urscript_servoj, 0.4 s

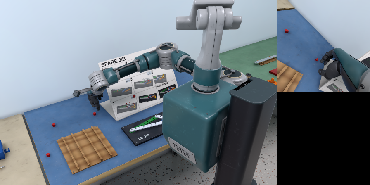R joints 90 11 -101 84 52 -84 87, 615 52 887, -1 -14 -99, 98 -19 1, 20, tips 15 29 125, 23 64 126, 6 65 125, -10 40 66, -21 39 59. Torso joints 647. Base. Camera -325 577 1615, 65 -55 -53, -66 -75 -2
servoj([1.5683, 0.1909, -1.7627, 1.4635, 0.9125, -1.4616, 1.5183])
rq_move(201)
set_thumb([0.015, 0.029, 0.125])
set_index([0.023, 0.064, 0.126])
set_middle([0.006, 0.065, 0.125])
set_ring([-0.010, 0.040, 0.066])
set_little([-0.021, 0.039, 0.059])
set_torso([0.647])
set_base([0.000, 0.000, 0.0000])

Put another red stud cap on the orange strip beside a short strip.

servoj([1.5009, 0.1586, -1.7866, 1.2482, 0.8827, -1.2739, 1.3323])
rq_move(202)
set_torso([0.650])
set_base([0.000, 0.000, -0.0004])
